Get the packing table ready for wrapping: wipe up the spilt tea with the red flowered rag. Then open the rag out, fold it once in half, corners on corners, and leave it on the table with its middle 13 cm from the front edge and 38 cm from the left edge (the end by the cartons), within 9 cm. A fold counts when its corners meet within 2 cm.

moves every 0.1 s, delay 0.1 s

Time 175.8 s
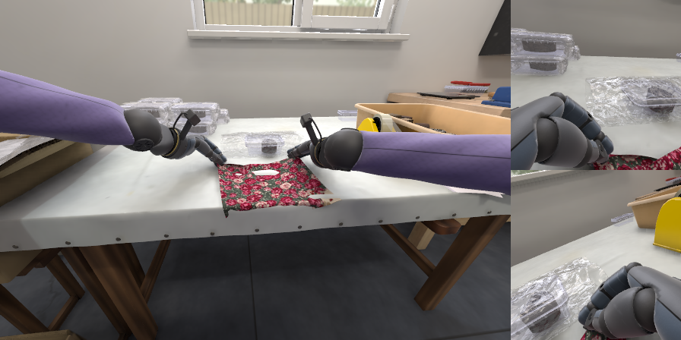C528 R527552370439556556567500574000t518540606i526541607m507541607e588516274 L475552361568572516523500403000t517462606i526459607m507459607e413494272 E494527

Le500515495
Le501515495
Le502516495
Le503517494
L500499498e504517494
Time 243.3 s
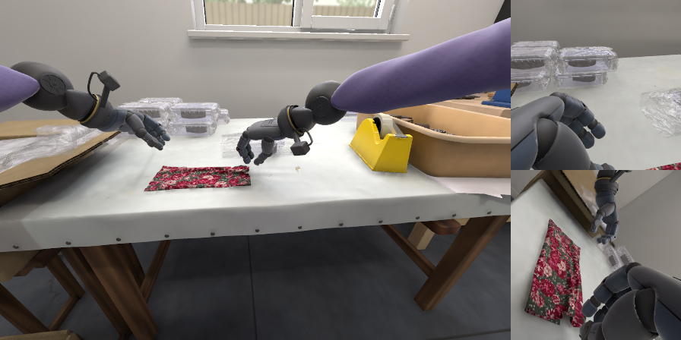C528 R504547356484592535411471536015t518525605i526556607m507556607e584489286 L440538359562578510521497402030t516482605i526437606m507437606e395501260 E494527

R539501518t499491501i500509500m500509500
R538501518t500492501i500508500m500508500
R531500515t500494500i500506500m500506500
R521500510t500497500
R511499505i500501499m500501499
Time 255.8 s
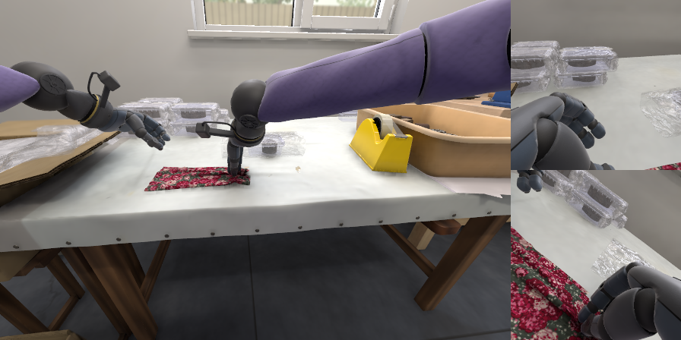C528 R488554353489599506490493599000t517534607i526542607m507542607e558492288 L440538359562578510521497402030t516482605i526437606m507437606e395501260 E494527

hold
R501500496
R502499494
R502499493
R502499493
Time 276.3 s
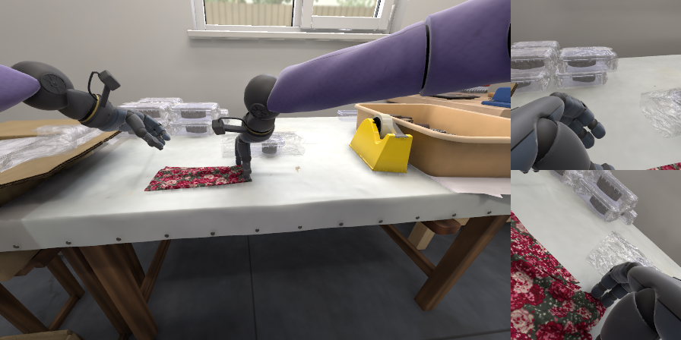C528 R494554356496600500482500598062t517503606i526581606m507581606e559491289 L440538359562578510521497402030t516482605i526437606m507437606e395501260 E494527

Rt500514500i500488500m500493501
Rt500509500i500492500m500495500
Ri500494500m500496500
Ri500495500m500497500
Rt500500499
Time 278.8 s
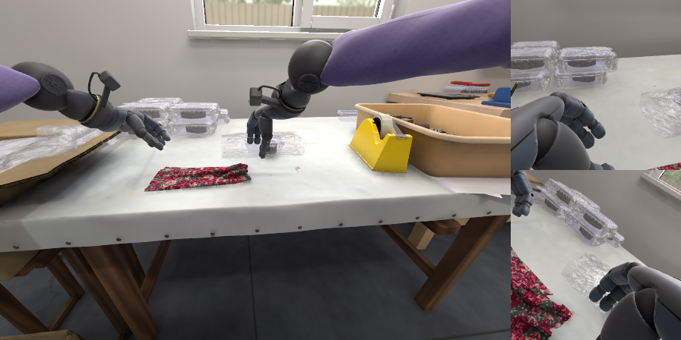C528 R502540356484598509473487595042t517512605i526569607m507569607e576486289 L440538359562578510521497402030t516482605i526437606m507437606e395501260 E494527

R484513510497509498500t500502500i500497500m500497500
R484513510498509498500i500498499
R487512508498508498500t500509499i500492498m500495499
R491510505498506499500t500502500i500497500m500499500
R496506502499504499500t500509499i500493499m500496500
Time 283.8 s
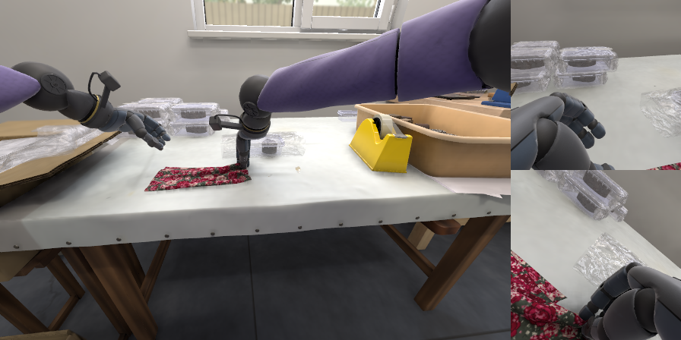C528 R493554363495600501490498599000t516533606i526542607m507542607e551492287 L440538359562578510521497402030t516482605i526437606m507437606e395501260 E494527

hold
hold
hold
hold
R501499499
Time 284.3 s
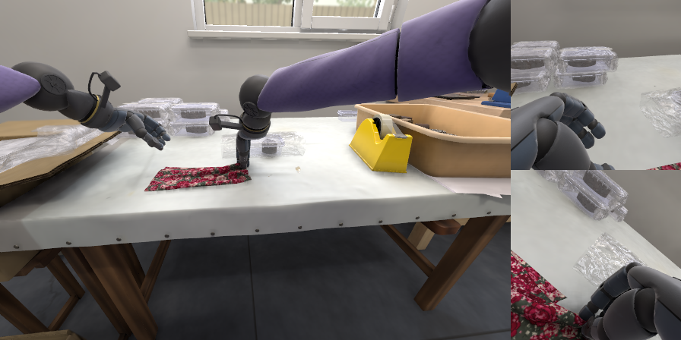C528 R493554363495600501490498599000t516533606i526542607m507542607e551492287 L440538359562578510521497402030t516482605i526437606m507437606e395501260 E494527

R501498499
R501495499
R501492499
R501491499
R501491499
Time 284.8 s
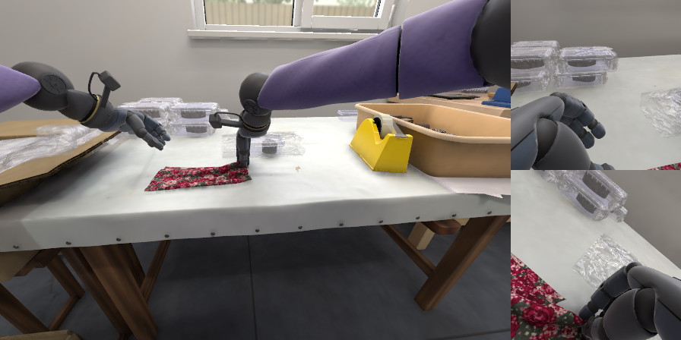C528 R493552363495600501490498599000t516533606i526542607m507542607e552491287 L440538359562578510521497402030t516482605i526437606m507437606e395501260 E494527

R501491499e496494502
R501492499
R501493499
R501495499
hold
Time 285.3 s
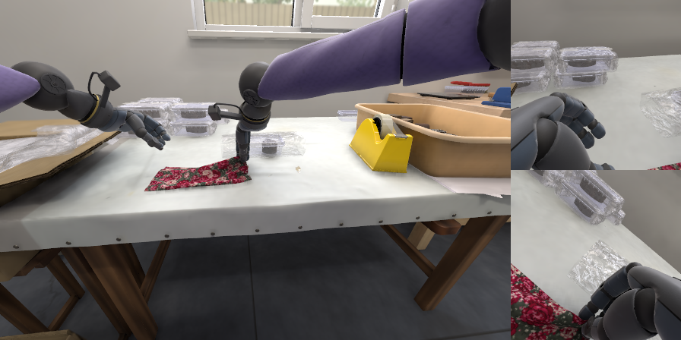C528 R493549363495600502490498599000t516533606i526542607m507542607e552489288 L440538359562578510521497402030t516482605i526437606m507437606e395501260 E494527

hold
hold
R501499499501500500500
R501499499503500501500
R502499500506500501500
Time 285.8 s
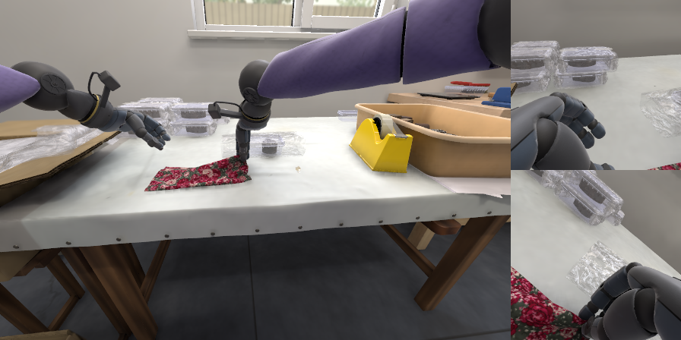C528 R493548364495600503490497599000t516533606i526542607m507542607e553489288 L440538359562578510521497402030t516482605i526437606m507437606e395501260 E494527

R503499501508500501500
R502499502509500502500
R502499502509500502500
R502499502509500502500
R502499502510500502500
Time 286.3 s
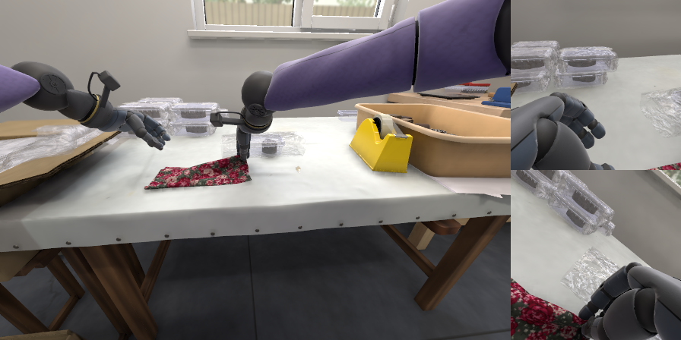C528 R494549366492598518490482598000t516533606i526542607m507542607e557491288 L440538359562578510521497402030t516482605i526437606m507437606e395501260 E494527

R502499502510500502500
R502499502509500502500
R502499501506500501500
R501499501504500500500
hold
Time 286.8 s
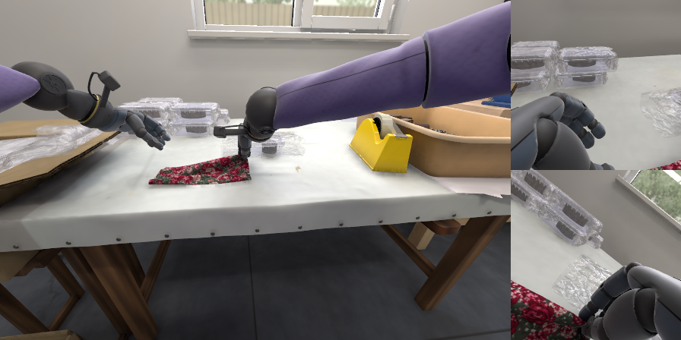C528 R494549368490594532490467594000t516533606i526542607m507542607e559493288 L440538359562578510521497402030t516482605i526437606m507437606e395501260 E494527

hold
hold
hold
R501499498
R501500498
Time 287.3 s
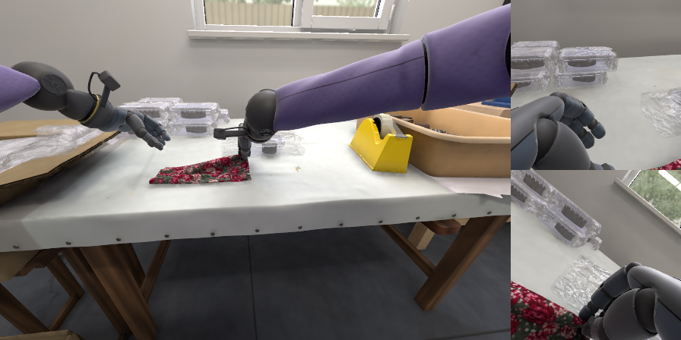C528 R494549368490594533490466594000t516533606i526542607m507542607e559493288 L440538359562578510521497402030t516482605i526437606m507437606e395501260 E494527

R502503498e497500500
R501504497
R501504497
R501504497
R501503497
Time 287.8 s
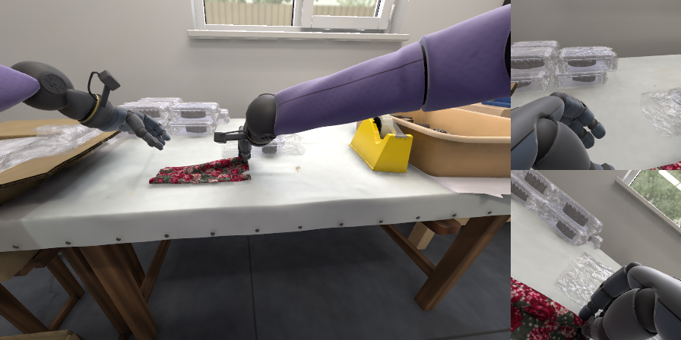C528 R494551367490594533490466594000t516533606i526542607m507542607e559494288 L440538359562578510521497402030t516482605i526437606m507437606e395501260 E494527

R501502496
R501502496
R502501496
R501500497
R501500498
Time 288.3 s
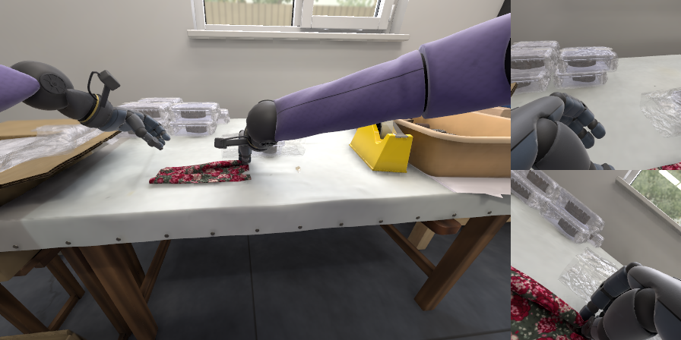C528 R494553366490594533490466594000t516533606i526542607m507542607e560495287 L440538359562578510521497402030t516482605i526437606m507437606e395501260 E494527

hold
hold
hold
Rt505532483i500480486m500488493
Rt503516493i500493494m500500498
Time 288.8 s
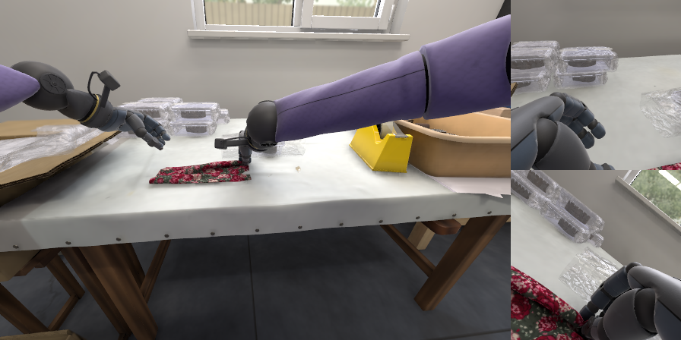C528 R494553366490594533490466594000t516533606i526542607m507542607e560495288 L440538359562578510521497402030t516482605i526437606m507437606e395501260 E494527

Rt501497499i500510499m500510499
Rt501489500i500515500m500514500
Rt501487500i500514500m500513500
Rt501487501i500508500
Rt500488501i500502500m500502500
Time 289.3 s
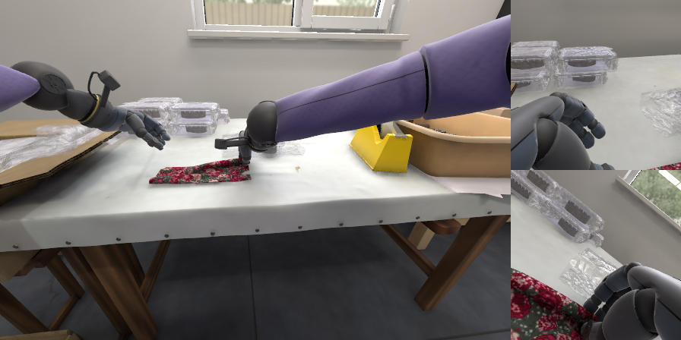C528 R494553366490594533490466594012t517529605i526557607m507557607e560495287 L440538359562578510521497402030t516482605i526437606m507437606e395501260 E494527

Rt500489501
Rt500490501
R500500499t500490501
hold
R500500499t500493501i500499499m500499499
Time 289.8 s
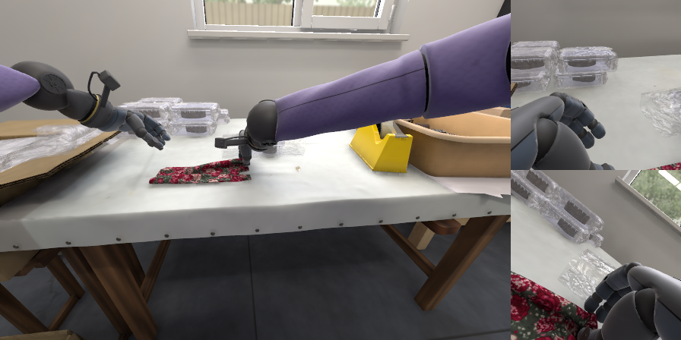C528 R494553367490594533490466594018t517523604i526557607m507557607e559495288 L440538359562578510521497402030t516482605i526437606m507437606e395501260 E494527

R500500500t500502500i500496498m500498499
R500499500t500507499i500493498m500496499
R500499501t501512498i500491497m500495499
hold
R500497500t500505499i500496499
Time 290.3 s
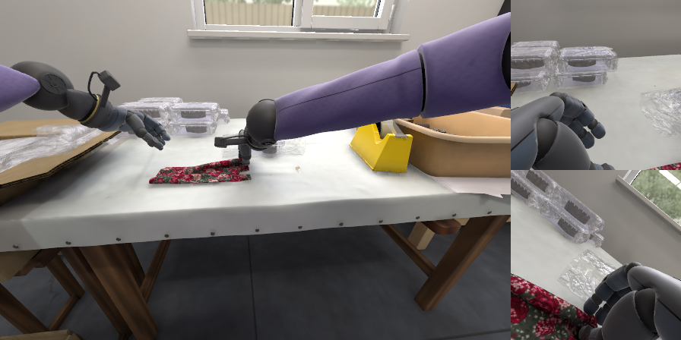C528 R494553367490594533490466594005t518530603i526551605m507551605e558495287 L440538359562578510521497402030t516482605i526437606m507437606e395501260 E494527

Rt500500501m500501501
R501497499t499497502i500500501
R501497499t499496502
R501495499m500501501
R501493499m500500501
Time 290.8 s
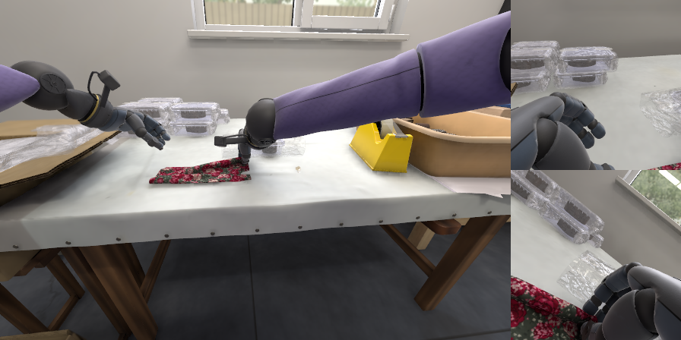C528 R494552368490594533490466594005t517530605i526550605m507550605e558494288 L440538359562578510521497402030t516482605i526437606m507437606e395501260 E494527

R501491499
R501491499t500499500i500499500
R502490499
R503489499
R505487498
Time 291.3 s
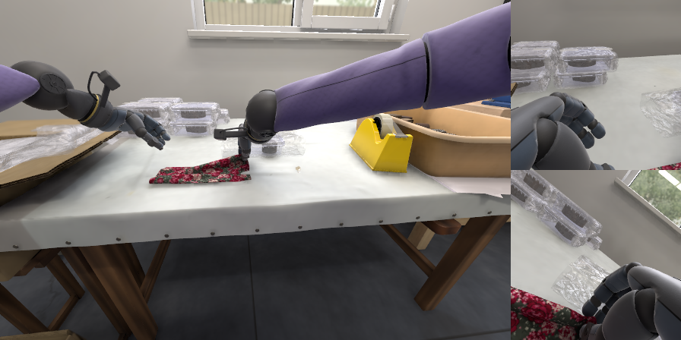C528 R494548368490594533490466594006t517528605i526550606m507550606e560492288 L440538359562578510521497402030t516482605i526437606m507437606e395501260 E494527

R509485497t500499500
R512484496e514489502
R513483495e515488502
R511485495t500496501i500507501m500507501e512491501
R508489497
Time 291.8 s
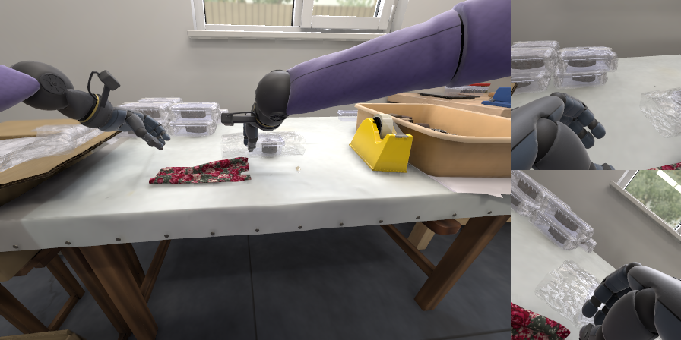C528 R499540366490594533490466594007t517527605i526550606m507550606e568486289 L440538359562578510521497402030t516482605i526437606m507437606e395501260 E494527

R505493498
Rt500498500i500502500m500502500
hold
hold
hold
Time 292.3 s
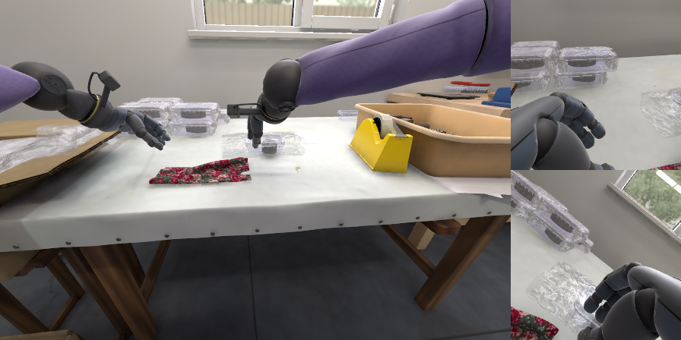C528 R501538366490594533490466594018t517524606i526557607m507557607e570486289 L440538359562578510521497402030t516482605i526437606m507437606e395501260 E494527

R503499499501498500500 L502498497500500501500t501506500i500494500m500494500
R505499499501495499500 L503498496500500502500
R510500499501490497500 L505498493500501504500
R513500499502486495500 L506498491500502505500
R515500499502484495500 L507498490500502506500t500501500
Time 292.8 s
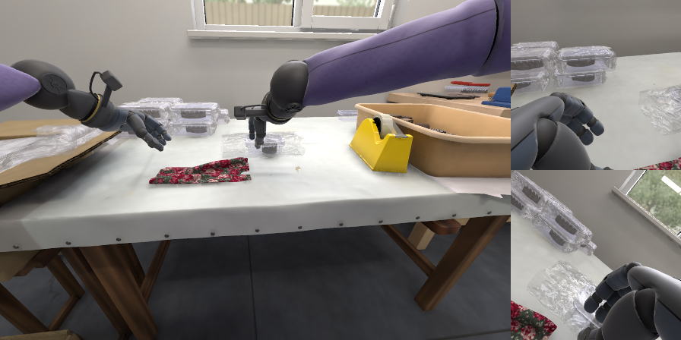C528 R504539366490594533479465591018t517523606i526557607m507557607e575485289 L442538358559580510520497402041t517488606i526431606m507431606e394501259 E494527

R515500499502483495500 L507498490500501506500e498494501
R515500499502482495500 L508498490500501506500
R515501499501483495500 L509499489499502506500
R515501499501483494500 L508499489499502507500
R515501499502483494500e499478502 L508498490500502507500
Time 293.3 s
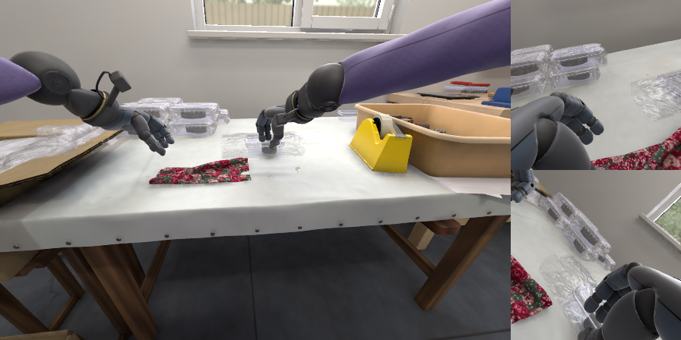C528 R511540366489594532448467579018t517523606i526557607m507557607e582479288 L445539352549587507517499401042t517488606i526431606m507431606e392499259 E494527

R515503499502483495500 L508499489500502506500
R514506499502483496500 L508501489499501506500
R514508501503484496500 L508502489499501506500
R514510501504484496500 L509503489499501506500
R512511500504484497500 L509504488499501507500
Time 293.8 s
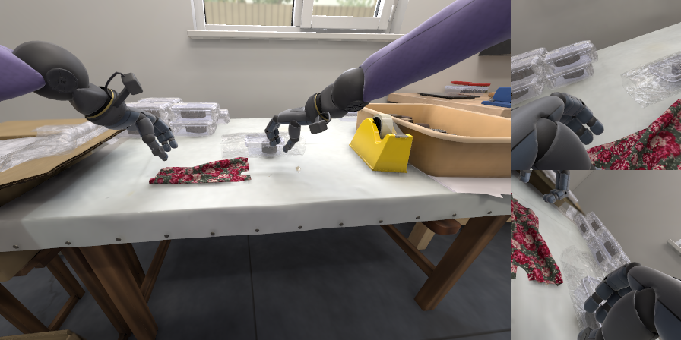C528 R519543367487593534423469556018t517523606i526557607m507557607e577469289 L449540347539592505515500401042t517488606i526431606m507431606e392498259 E494527

R511512499503485497500e490513502 L509503489499501506500
R508509499502488497500e494515501 L507502492500501504500
R506506498501492498500 L504501495500501503500
R502502498 L502500496
hold
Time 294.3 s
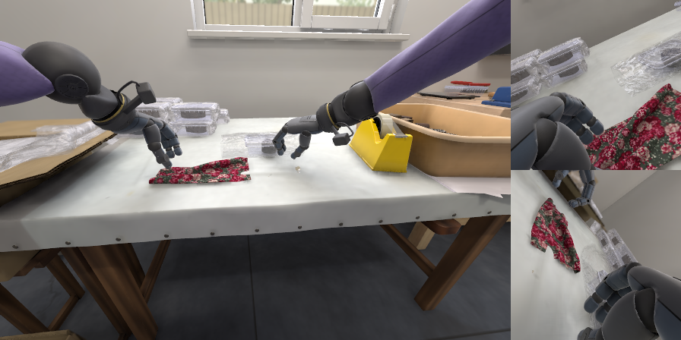C528 R523548368484593534411471536018t517523606i526557607m507557607e575473290 L452542343531595504513500401042t517488606i526431606m507431606e393498260 E494527

hold
hold
hold
L500499499
L499500499
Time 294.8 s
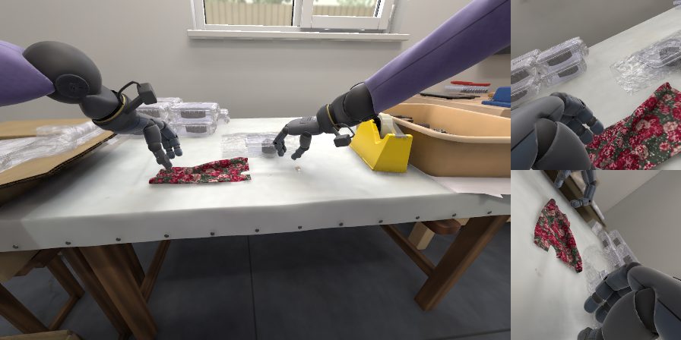C528 R523548368484593534412471537018t517523606i526557607m507557607e574473290 L452542343531595504513500401042t517488606i526431606m507431606e393498260 E494527

R500499498
hold
hold
hold
L501499500499500501500t500512500i500488500m500488500
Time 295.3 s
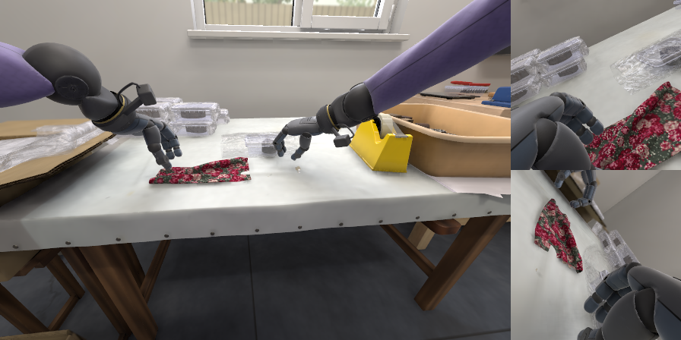C528 R523548368484593534412471537018t517523606i526557607m507557607e575473290 L452542343531595504513500401042t517488606i526431606m507431606e393498260 E494527

L501500500499500503500t500513500i500487500m500487500
L503501500498500505500
L503502501497500507500
L503502502496500508500
L503503501495500509500
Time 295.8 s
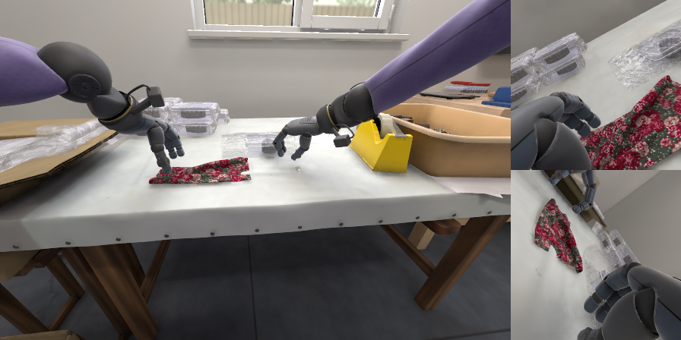C528 R523548368484593534412471537018t517523606i526557607m507557607e575473290 L453543344522597500513497401067t517501606i526418606m507418606e397497263 E494527

L503504501496501509500
L503504501496501508500
L502505501497500506500
L501505500498500504500
L500505499
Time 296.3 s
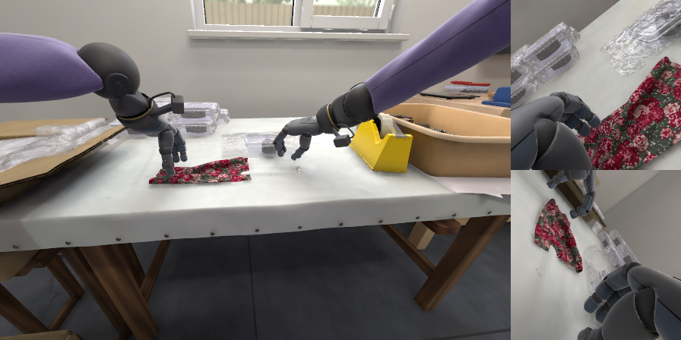C528 R523548368484593534412471537018t517523606i526557607m507557607e575473290 L454547345509599493513491401068t517501605i526418606m507418606e403496267 E494527

L501505499
L501506499e504501501
L500506499e503501501
L500504499
hold
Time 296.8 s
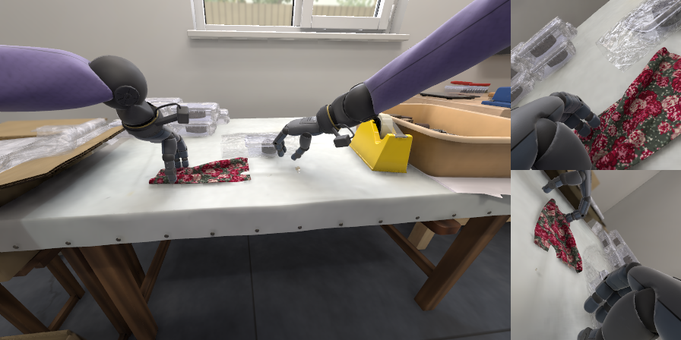C528 R523548368484593534412471537018t517523606i526557607m507557607e575473290 L454550345508599492513491401068t517501605i526418606m507418606e404497267 E494527

L500500499
R500498498
hold
hold
L500498497
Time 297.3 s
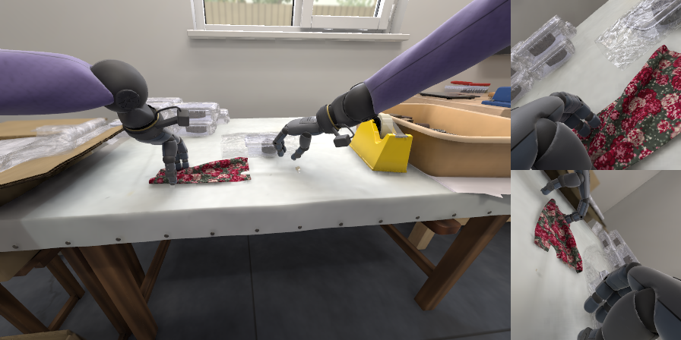C528 R523548368484593534412471537018t517523606i526557607m507557607e575473290 L454551345508599492513491401068t517501605i526418606m507418606e404497267 E494527

L501499495
L501499492
L501499489
L501499488
L501499487
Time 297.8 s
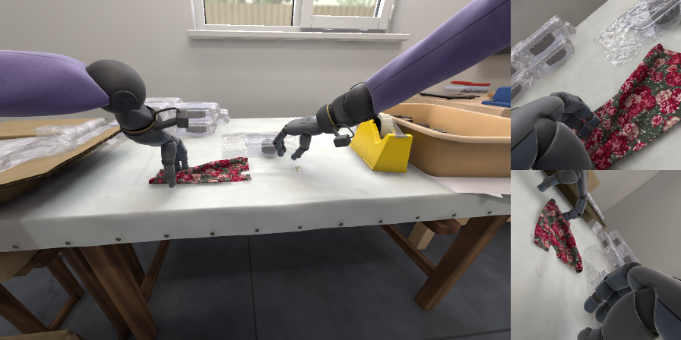C528 R523548368484593534412471537018t517523606i526557607m507557607e575473290 L454551341508599492513491401068t517501605i526418606m507418606e402498266 E494527

L501498486
L501498486
L501499486
L501499486
L501499487
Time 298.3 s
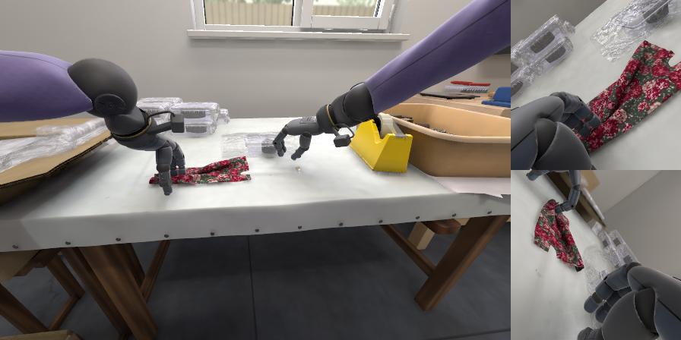C528 R523548368484593534412471537018t517523606i526557607m507557607e575473290 L455551335508599492513491401068t517501605i526418606m507418606e398499263 E494527

L502498488
L502498490
L500499494e499497500
L500499497
hold
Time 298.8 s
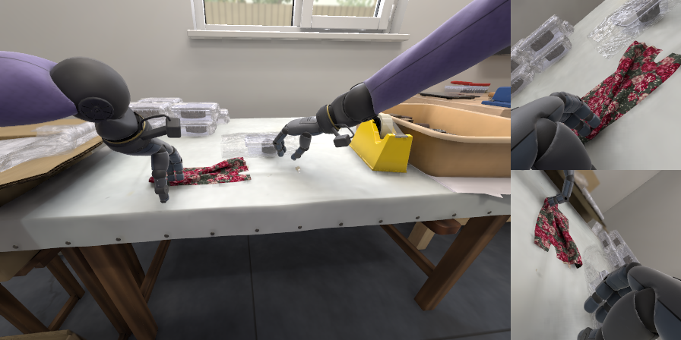C528 R523548368484593534412471537018t517523606i526557607m507557607e574473290 L455551330508599492513491401068t517501605i526418606m507418606e396498262 E494527

hold
hold
hold
hold
hold
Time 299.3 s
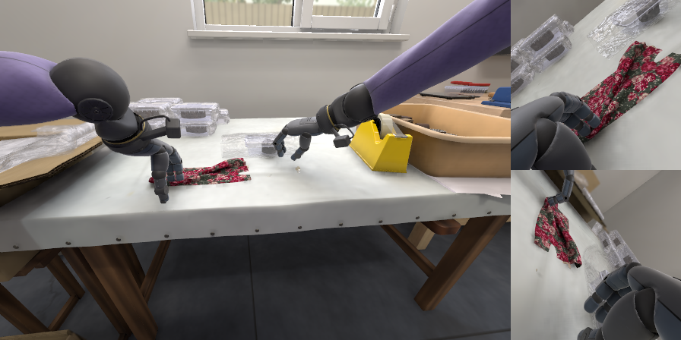C528 R523548368484593534412471537018t517523606i526557607m507557607e574473290 L455551330508599492513491401068t517501605i526418606m507418606e396498262 E494527

hold
L500496498
L500493498
L500489499
L500486499
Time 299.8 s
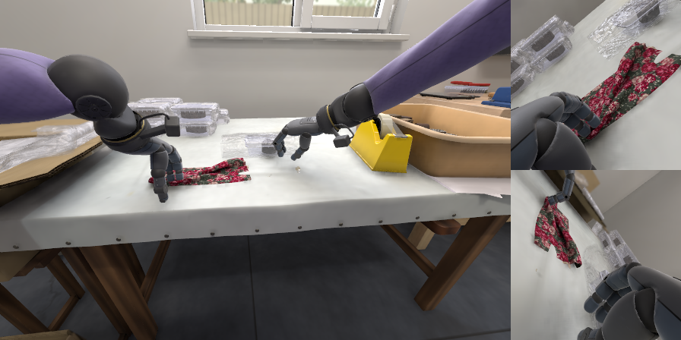C528 R523548368484593534412471537018t517523606i526557607m507557607e574473290 L455550330508599492513491401068t517501605i526418606m507418606e395497262 E494527

L497484501501500498500
L493485504502500495500
L487488508503499492500
L483490512504499489500
L481492514505500488500
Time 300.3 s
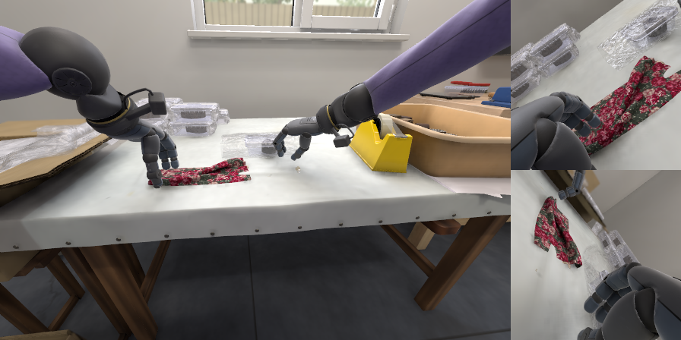C528 R523548368484593534412471537018t517523606i526557607m507557607e574473290 L451543333517598495513493401068t517501605i526418606m507418606e390496259 E494527

L480492514505499487500
L481493513505499487500
L482493513505499488500
L487495509504500491500
L492495506503500495500
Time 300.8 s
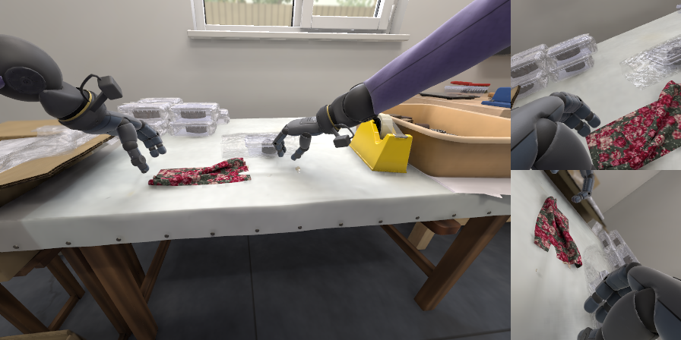C528 R523548368484593534412471537018t517523606i526557607m507557607e575473290 L442539341539592504513499401068t517501605i526418606m507418606e385497253 E494527

hold
hold
hold
hold
hold
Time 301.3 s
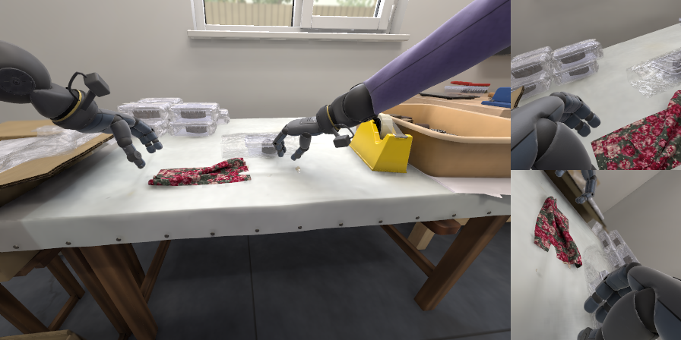C528 R523548368484593534412471537018t517523606i526557607m507557607e574473290 L441539342542591506513500401068t517501605i526418606m507418606e384498253 E494527

L501499498
L501499498500500499500
hold
L500498499500500500500
hold
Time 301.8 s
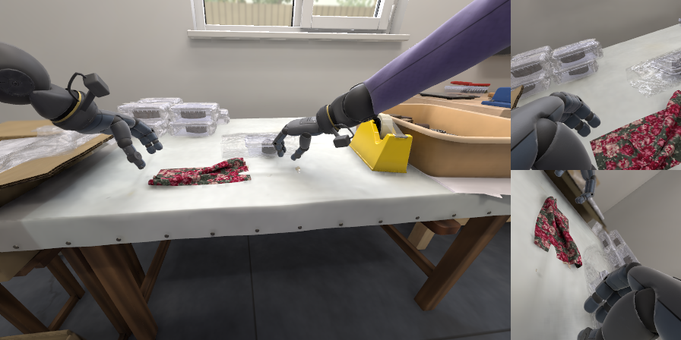C528 R523548368484593534412471537018t517523606i526557607m507557607e574473290 L441539342542590506513500401068t517501605i526418606m507418606e384498252 E494527

Rt500495500i500505500m500505500
R498497497500502500500t500487500i500514500m500514500 L501499499
R495496495498505500500
R490494491496510499500
R486493488495514499500
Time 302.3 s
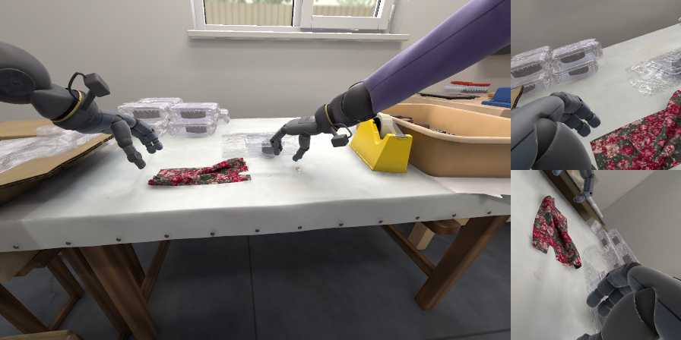C528 R522547367486593533414472542041t516513606i526569607m507569607e575470290 L441539342542591506513500401068t517501605i526418606m507418606e384498252 E494527

R484491486495516499500
R485492486494517498500
R485492486494517498500
R483492486494517499500
R484493486494517499500
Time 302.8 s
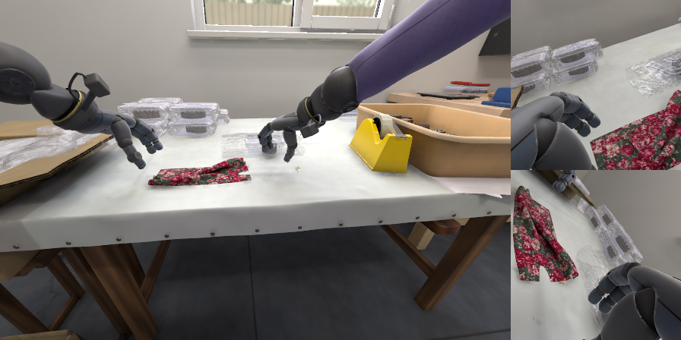C528 R513544360497597525431480569045t516510606i526571607m507571607e574464289 L441539342542591506513500401068t517501605i526418606m507418606e384498253 E494527

R484494486493517499500e487499501
R484497486493516500500e489506502
R484501486493516500500e489512502
R484503487493516501500e486515503
R484503488493517502500e486516502
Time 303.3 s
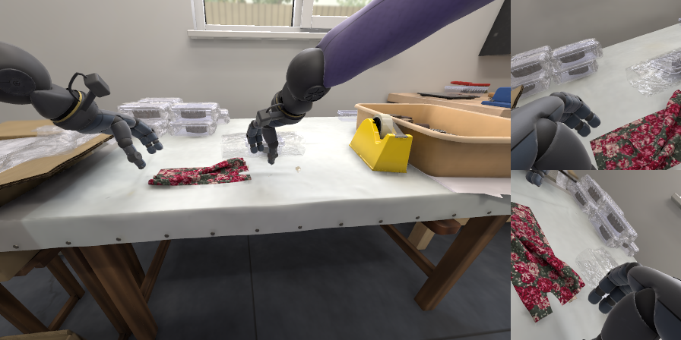C528 R504543353503599512456490589045t516510606i526571607m507571607e568467290 L441539342542591506513500401068t517501605i526418606m507418606e384498253 E494527

R484504488493516502500e485519502
R484504488493516502500e484519501
R486505489494515501500
R488507490495512501500
R492509493497508501500
